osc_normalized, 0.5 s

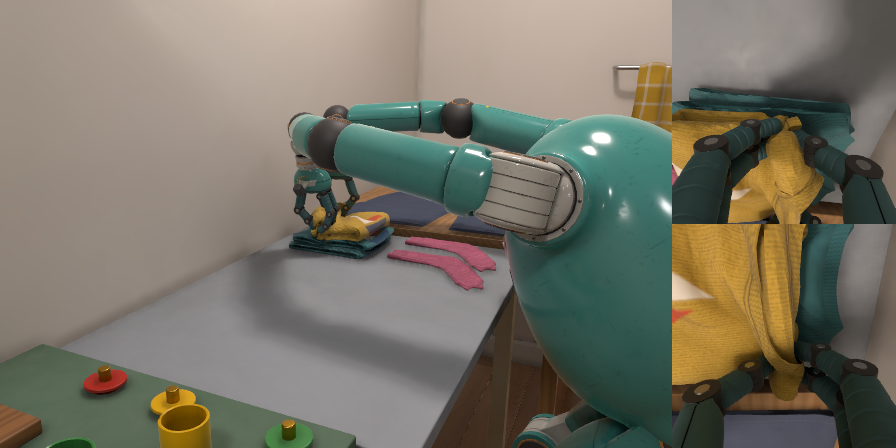R 677 -152 66, 0 -1 -100, 98 19 0, 10, tips 0 -15 143, 12 13 145, -12 10 146. L 636 -15 65, -2 -18 -98, 98 17 -5, 7, tips 0 13 143, 12 -10 145, -12 -12 146. Base. Camera -163 1045 425, 56 -79 -26, -82 -58 -1

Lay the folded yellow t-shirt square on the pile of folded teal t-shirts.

[0.031, 0.002, 0.000, 0.004, -0.022, -0.002, 0.10, 0.000, -0.074, 0.011, 0.000, 0.069, 0.004, 0.000, 0.077, 0.003, 0.034, 0.005, -0.004, 0.005, -0.020, -0.007, 0.03, 0.000, 0.080, 0.007, 0.000, -0.073, 0.004, 0.000, -0.117, 0.000, 0.000, 0.000, 0.000]
